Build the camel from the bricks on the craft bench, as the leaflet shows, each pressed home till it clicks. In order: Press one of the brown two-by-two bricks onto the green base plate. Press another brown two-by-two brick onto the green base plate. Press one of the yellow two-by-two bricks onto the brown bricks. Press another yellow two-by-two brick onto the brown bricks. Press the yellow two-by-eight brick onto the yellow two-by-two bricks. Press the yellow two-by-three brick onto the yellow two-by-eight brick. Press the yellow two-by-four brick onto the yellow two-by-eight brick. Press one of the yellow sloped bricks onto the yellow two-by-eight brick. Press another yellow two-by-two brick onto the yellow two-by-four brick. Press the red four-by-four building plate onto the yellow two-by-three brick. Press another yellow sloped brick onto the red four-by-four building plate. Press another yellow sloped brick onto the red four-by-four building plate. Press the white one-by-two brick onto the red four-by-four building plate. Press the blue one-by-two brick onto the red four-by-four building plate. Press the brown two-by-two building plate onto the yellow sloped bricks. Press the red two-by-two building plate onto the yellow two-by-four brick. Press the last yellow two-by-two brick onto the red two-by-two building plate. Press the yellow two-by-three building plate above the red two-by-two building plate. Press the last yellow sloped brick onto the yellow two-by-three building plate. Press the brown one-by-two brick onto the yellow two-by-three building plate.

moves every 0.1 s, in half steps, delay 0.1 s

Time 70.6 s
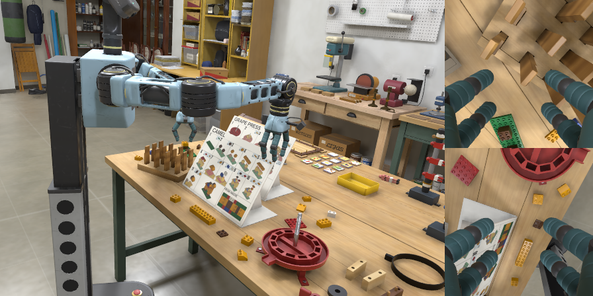C519 R548601537499600500448500414045t519469631i519531631m481530631r481470631e486550489 L461639679500600500401500487047t519532631i519468631m481469631r481532631e391557701

B472451540
B475458536
B481468528
B488480518
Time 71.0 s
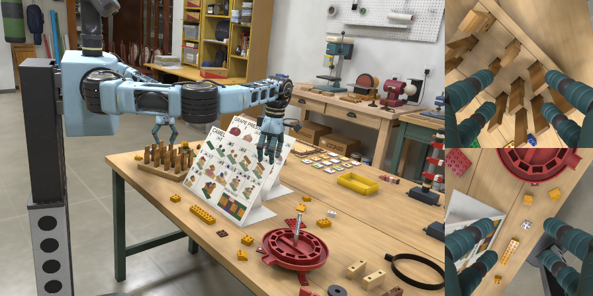C519 R545601531499600501459500409045t519469631i519531631m481530631r481470631e489550479 L440638662500600501403500475047t519532631i519468631m481469631r481532631e370557676

B495492507
hold
hold
hold
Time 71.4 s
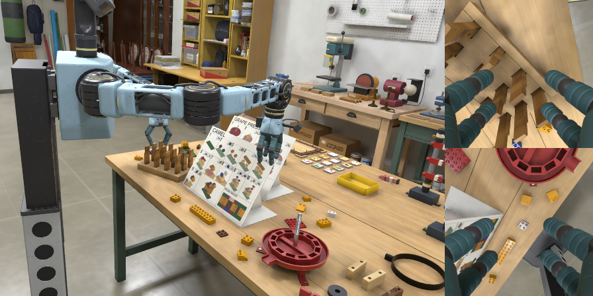C519 R544601530499600500462500407045t519469631i519531631m481530631r481470631e490550477 L436638658500600501404500472047t519532631i519468631m481469631r481532631e365557670

hold
hold
L497498497500500500500
hold
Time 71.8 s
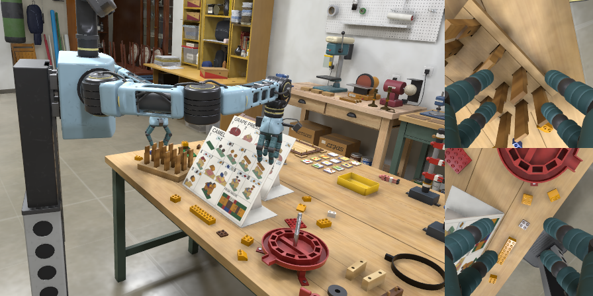C519 R544601531499600500462500407045t519469631i519531631m481530631r481470631e490550476 L436639659500600500404500472047t519532631i519468631m481469631r481532631e364557670

hold
hold
hold
hold
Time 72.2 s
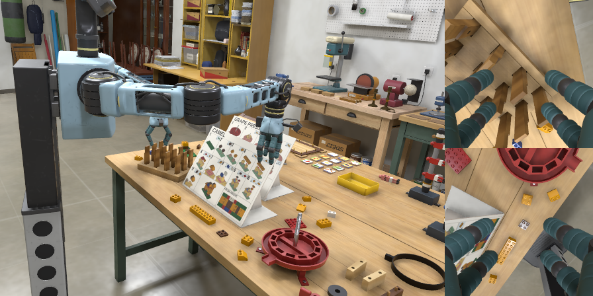C519 R544601531499600500462500407045t519469631i519531631m481530631r481470631e490550476 L436639659500600500404500472047t519532631i519468631m481469631r481532631e364557670

R490492502t500499500i500501500m500501500r500499500
R480488513
R454488538500494500500
R423498564500486500500m500501500r500499500
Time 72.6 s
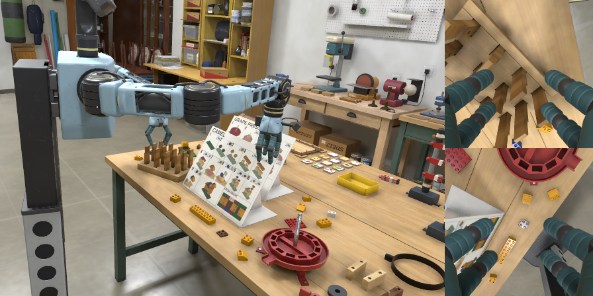C519 R543600532499600500462500408046t519469631i519531631m481531631r481469631e490550476 L436639659500600500404500472047t519532631i519468631m481469631r481532631e364557670

R395518585500466500500
R380538599500446500500
R374558602500424500500e509522537
R374572602500408502500e510524549
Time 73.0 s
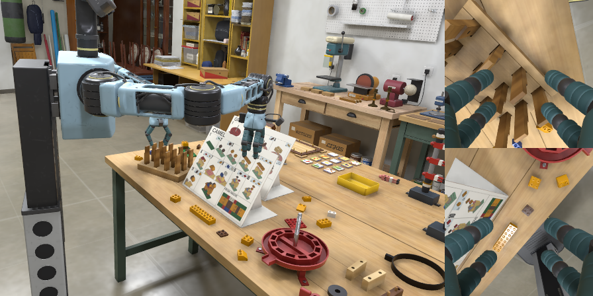C519 R529602544500600500476500403047t519468631i519532631m481531631r481469631e491551477 L436639659500600500404500472047t519532631i519468631m481469631r481532631e364557670

R377580597500400502500e509526555
R383584594500394502500
R388584589502392501500
R393584585502392501500
